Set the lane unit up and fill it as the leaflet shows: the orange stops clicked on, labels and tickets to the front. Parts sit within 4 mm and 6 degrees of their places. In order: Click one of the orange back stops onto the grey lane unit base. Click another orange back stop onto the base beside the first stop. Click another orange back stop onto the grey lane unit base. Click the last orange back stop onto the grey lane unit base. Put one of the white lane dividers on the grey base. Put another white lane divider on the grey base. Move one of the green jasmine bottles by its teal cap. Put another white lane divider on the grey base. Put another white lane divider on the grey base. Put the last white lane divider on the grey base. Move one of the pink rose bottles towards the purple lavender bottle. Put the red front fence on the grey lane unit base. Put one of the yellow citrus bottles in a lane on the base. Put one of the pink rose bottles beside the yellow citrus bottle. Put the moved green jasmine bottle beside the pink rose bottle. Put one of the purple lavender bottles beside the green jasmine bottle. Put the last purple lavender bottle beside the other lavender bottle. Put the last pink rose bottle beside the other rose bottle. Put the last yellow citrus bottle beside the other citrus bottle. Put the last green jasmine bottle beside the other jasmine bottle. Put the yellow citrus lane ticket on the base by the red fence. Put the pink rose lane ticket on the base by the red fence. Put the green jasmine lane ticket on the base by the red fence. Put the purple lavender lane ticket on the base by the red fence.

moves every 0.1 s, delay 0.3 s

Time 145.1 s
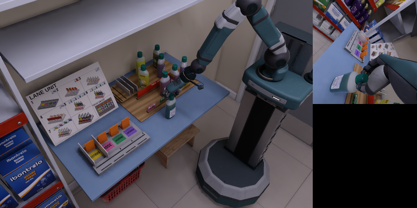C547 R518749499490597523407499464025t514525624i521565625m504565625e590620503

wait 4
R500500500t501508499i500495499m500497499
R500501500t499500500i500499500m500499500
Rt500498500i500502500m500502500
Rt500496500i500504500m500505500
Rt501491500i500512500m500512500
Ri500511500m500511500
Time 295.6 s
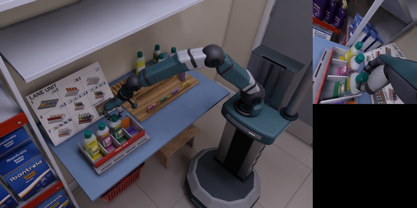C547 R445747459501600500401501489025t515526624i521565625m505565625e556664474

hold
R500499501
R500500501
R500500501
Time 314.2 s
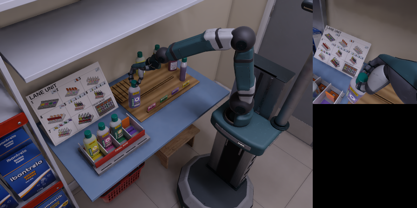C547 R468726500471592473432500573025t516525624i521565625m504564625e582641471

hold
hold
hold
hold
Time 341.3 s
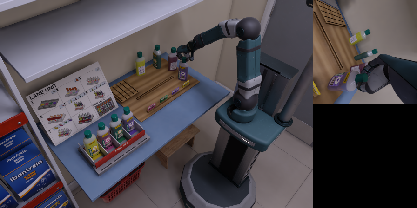C547 R541746580519595526419500558025t515526625i521566626m503566626e593642491

R476483449500488500500
R474485445500487500500
R473486444500486500500
R473487443499486500500
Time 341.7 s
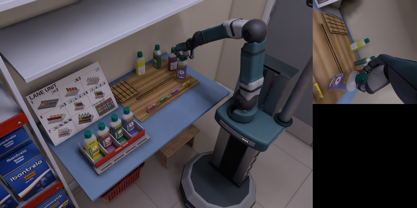C547 R536737570517594528414500551025t515526625i521566626m503566626e597640482

R472488442499485500500
R473490441499484500500
R473492441499484500500
R473494440499484500500
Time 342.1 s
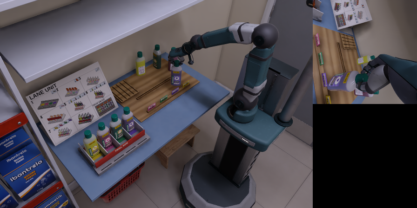C547 R526731548511594532406500534025t515526625i521566626m503566626e604639471

R473497439499483500500
R473499439500483500500
R472500440500483501500t502518495m501493497
R470501441499483501500
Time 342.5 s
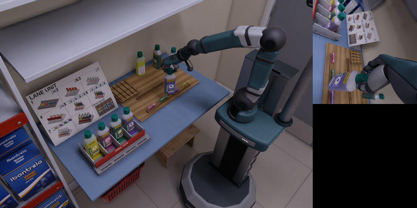C547 R515728525504594533401500512025t515526625i521566626m503566626e610639467

R467501442499484500500
R464501444499485500500
R462500446499486500500
R460498448499487501500
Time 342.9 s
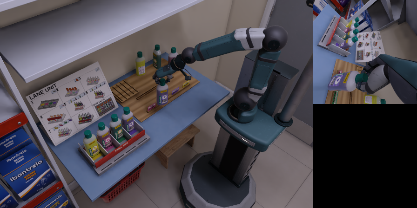C547 R504728503496594533401500488025t516526625i521566626m504566625e610639469

R459497450500488501500
R460497454500489501500
R464497460500491500500
R469498467499493500500
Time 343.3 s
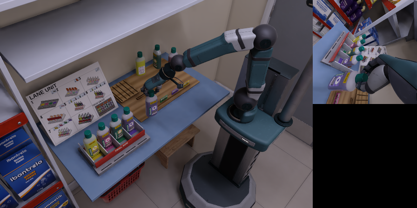C547 R489728482490594531405501468025t516526625i521566626m504566625e600639471

R475499473499495501500
R483501481
R489502488500498501500
R495501494
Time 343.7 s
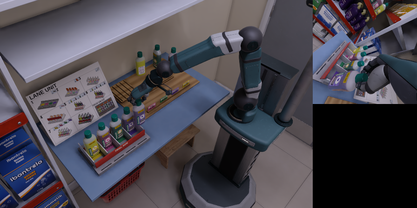C547 R474727467487594530410501456025t516526625i521566626m504565625e587641470

R498500497t500518495i499488496
hold
R500499500500500500500
hold
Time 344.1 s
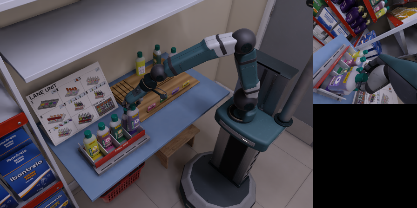C547 R469728461485594529412500453025t516526625i521566626m504565625e582642468

hold
hold
hold
R501502499501499500500
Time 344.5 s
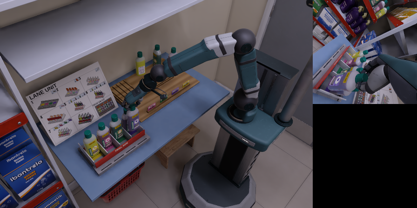C547 R469728461485594529412500453025t516526625i521566625m504565625e582642468

R501505499
R501507499501498499500
R501507499501498499500
R500510500
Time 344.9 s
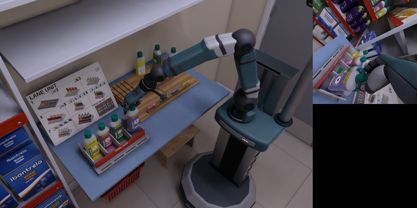C547 R469729461485594529412500453025t516526625i521566625m504565625e581642468

R500515500
R499520501500500500500
R498522502
R498523503
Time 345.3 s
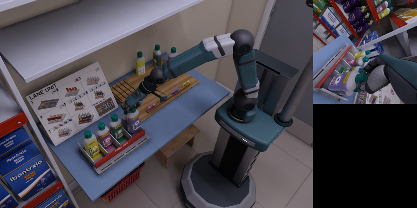C547 R469732460485594530413502451025t516526625i521566625m504565625e580643468

R499523503
R499518502500500500500
R500512501
R500505500
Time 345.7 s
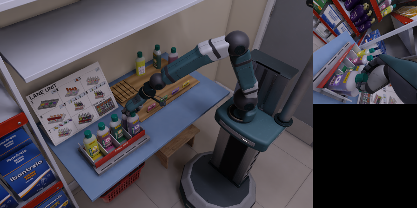C547 R468741461485594531413502451025t516526625i521566625m504565625e575645468

Rt499518495
hold
hold
hold
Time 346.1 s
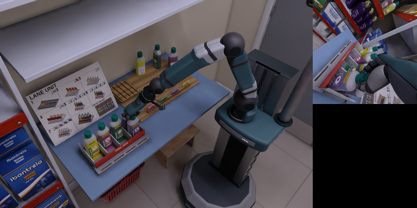C547 R468747462485594531413502451025t516526625i521566625m504565625e572646468

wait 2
R500501500t500509498i500494499m500497499
Rt501500500i500500501m500499500
Rt500498500i500502500m500502500
Rt500496500i500504500m500504500
Rt500491499i500511499m500511499
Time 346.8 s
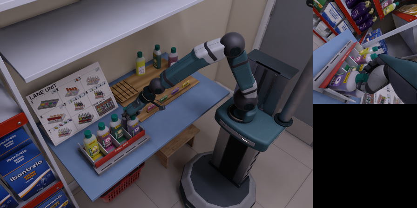C547 R468747461485594531413502451025t515525625i521566626m504566625e572646468

R500501500t500490500i500511500m500511500
Rt500494500i500507500
Rt500499500
hold
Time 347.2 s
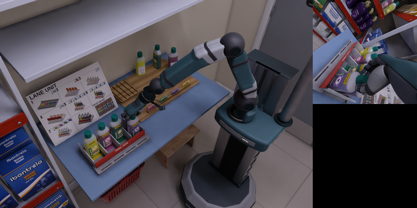C547 R468747461485594531413502451039t515519624i521573625m504573625e572646468

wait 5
R500492501
R500479501
R504471514499504498500
R509471536497511495500
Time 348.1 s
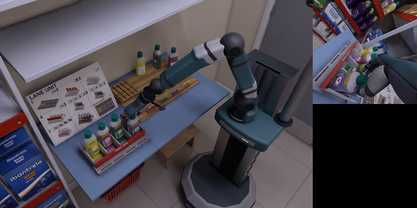C547 R468747461485594531413502451047t515516624i521578626m504578625e572646468

R514480554496516493500
R518491563496518491500
R520500566496519491500
R520507568496520491500
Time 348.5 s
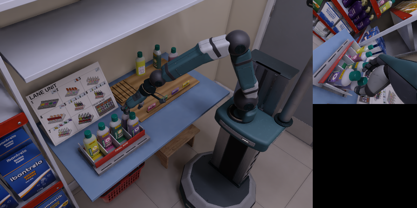C547 R470738468490595530410504458047t515516624i521578626m504578625e577644470

R520511565496519491500
R518512560496518492500
R513509544497513494500
R507505524499507497500
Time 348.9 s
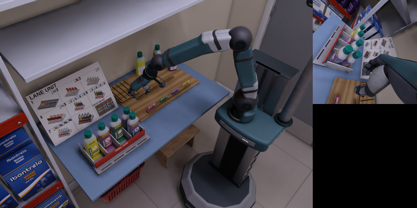C547 R478736493509597524402513482047t515516624i521578626m504578625e580643475

hold
hold
hold
R500500501500500500500
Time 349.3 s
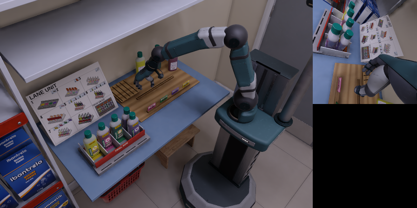C547 R484740509521596517402521500047t515516624i521578626m504578625e577644480

B499500500
B491500500
B478500500
B468500500
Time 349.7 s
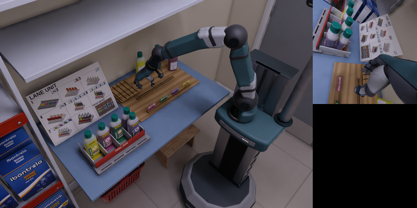C547 R484740510521596517402521500047t515516624i521578626m504578625e577644480

B470500499
B483500499
hold
hold
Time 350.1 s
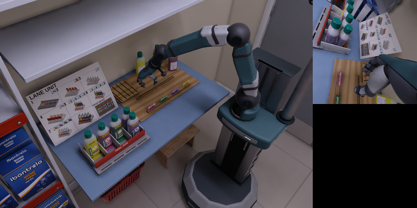C547 R490740515521596517402521500047t515516624i521578626m504578625e582644485

hold
hold
hold
hold
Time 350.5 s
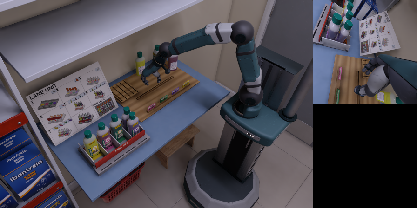C547 R492740518521596517402521500047t515516624i521578626m504578625e585644488

R501498511499502496500t500498500i500502500m500501500
R503498525498503491500
R501508542496505485500i500501500
R499520555494505482500
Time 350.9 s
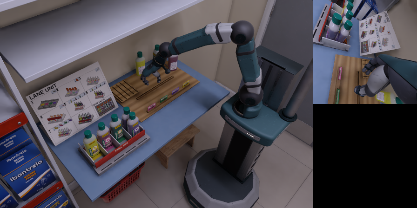C547 R493740518521596517402521501047t515516624i521578626m504578625e585644488

R493524562493505481500
R488520564493504483500
R487510564493505487500
R489501564494507490500
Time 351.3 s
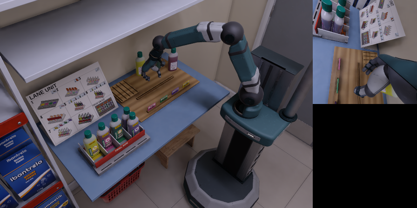C547 R494743533539591510408539505050t515514624i521579626m504579625e575651496

R500492564496512494500
R513488563497518496500
R527485561499523498500
R536485557500525500500
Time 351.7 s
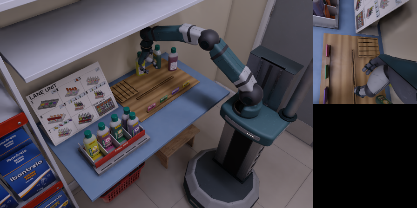C547 R490748559558581497419558506050t515514624i521579626m504579625e557673515

R543485553501527500500
R547486550501528500500
R547489547501528500500
R546492542501526501500
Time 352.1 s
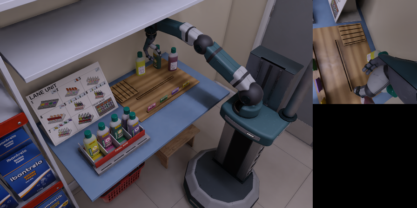C547 R499743583557579477426561528050t515514624i521579626m504579625e558687530

R537497532501520501500
R525502521501513500500
R512503510500507500500
hold
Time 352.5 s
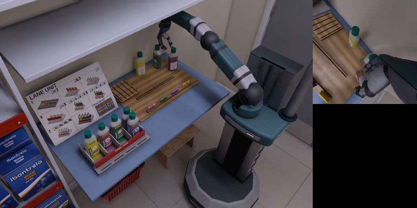C547 R518738602544579458443561555050t515514624i521579626m504579625e568687540

hold
hold
R499500500
hold
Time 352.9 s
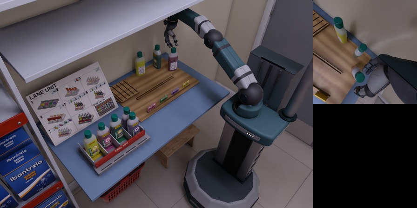C547 R525739607538580453451560562050t515514624i521579626m504579625e572687542

hold
hold
R500509501t500506500i500495500m500495500
R500518502
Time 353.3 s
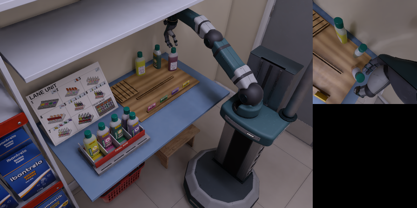C547 R524739607538580453450560562050t515514624i521579626m504579625e571688542

R500522501i500494500m500495500
R500520501t500504500i500494500m500495500
R500512500t500504500i500494500m500495500
Rt500501500i500494500m500495500
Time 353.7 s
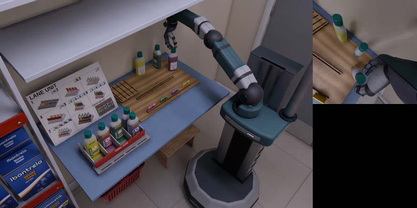C547 R524743608538580453450560562041t515519624i521575626m504575625e571688543

Rt500500499i500494500m500495500
Ri500494500m500495500
Rt500501500i500496500m500495500
R500501500t500501500i500500499m500495500
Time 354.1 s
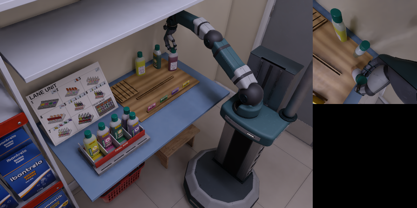C547 R524747608538580453450560562036t515518625i521568626m504569625e571688543

Rm500495500
Rm500495500
Rt500506500i500497500m500500499
R500500500500497500500t500511499i500494499m500500499
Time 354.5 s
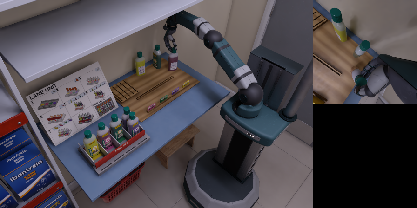C547 R524747608538580453450561562035t515515624i521565625m504563625e571688543

R498500498500484500500
R497501496500468500500t500509499m500498499
R496501494500458500500i500497499
R498501494500454500500
R498501494501453501500t499509499i500497499m501497499
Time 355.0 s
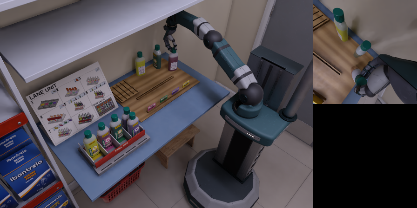C547 R524747608542580456445561558032t515516624i521563625m504563625e571689543

R499501494501453501500t499511499
R500501494500455500500t498512499i500497500m501496499
R501502495500461500500t499513499m500495498
R500502497500476500500
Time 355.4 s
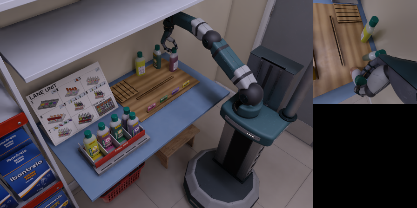C547 R524747606559580488422560515032t516516624i521562624m504563625e569686540

R500501498500490500500t500513498
hold
hold
Rt500509499m500496498
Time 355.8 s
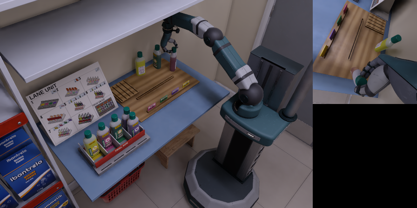C547 R524747606557580519424560475031t515516625i521560625m504564626e569681536

Rt500503500i500499500m500499500
R500502500t500499500i500501500m500501500
Rt500497500i500504500m500504500
Rt500495500i500506500m500506500
Rt500490500i500518501m500516500
hold
Rt501495499i500512500
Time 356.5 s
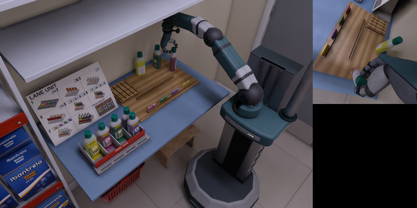C547 R524747605557580520425560473034t515514624i521562625m504565626e569681536

Rt501504500
Rt500508500
hold
Rt500504500
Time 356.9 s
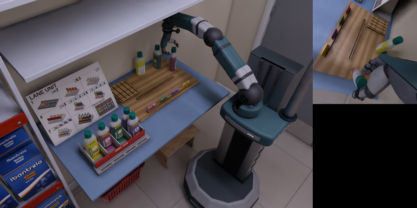C547 R524748606557580520425560473059t515505624i521578626m504580626e569681536

hold
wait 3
R500498499
R500489497499500499500
R497482493498501498500
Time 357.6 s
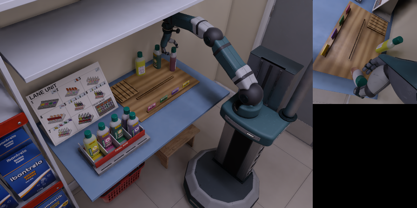C547 R524748606557580520425560473053t515512624i521580625m504581626e569681536

R485490480497505497500
R473502470496511496500
R473499480499520498500
R484488501503526501500
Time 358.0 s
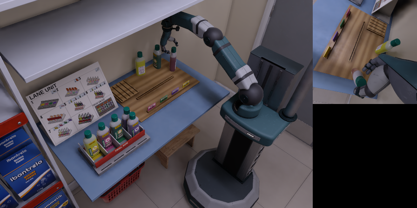C547 R523743603558579518425561473053t515513624i521580625m504581626e569680536

R508483522504526503500
R526485532503522502500
R527493528502515501500
R519500518501509501500
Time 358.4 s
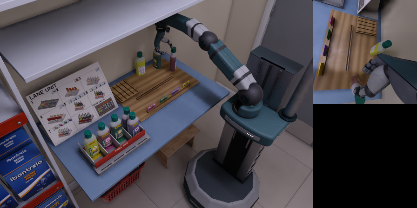C547 R515741598562579501421562495053t515513624i521580625m504581626e564685535

R509502508
hold
hold
hold
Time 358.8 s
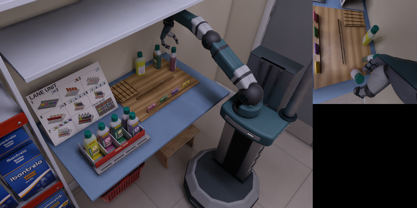C547 R524738607559580490421560513053t515513624i521580625m504581626e568688540

hold
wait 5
R500509500t500505500i500495500m500494499
R500518500
R500523500i500495500
